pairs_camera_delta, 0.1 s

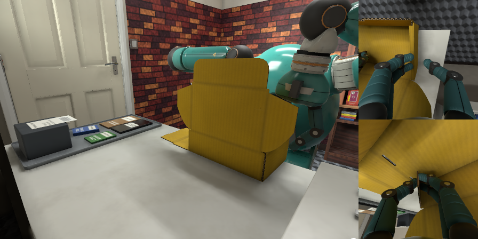R 75 55 565, -36 91 19, 19 27 -94, 0, tips 0 -7 145, 12 7 146, -12 8 146. L 228 44 425, -7 92 39, 67 33 -66, 20, tips 0 20 145, 12 -17 146, -12 -18 147. Base. Camera 252, -2 -96 -30

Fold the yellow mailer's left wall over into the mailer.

R: position x=+1 y=+4 z=+1 rotation rx=+0.5 ry=+0.2 rz=-0.6 thumb thumb_x=+0 thumb_y=+20 thumb_z=-10 index index_x=+0 index_y=-26 index_z=-16 middle middle_x=+0 middle_y=-15 middle_z=-7 | L: position x=+0 y=+3 z=+1 rotation rx=-0.1 ry=+0.1 rz=-0.2 grip=+2 thumb thumb_x=+0 thumb_y=+1 thumb_z=+0 index index_x=+0 index_y=-2 index_z=+1 middle middle_x=+0 middle_y=-1 middle_z=+0 | base forward=+0 left=+0 turn_left=+0.0
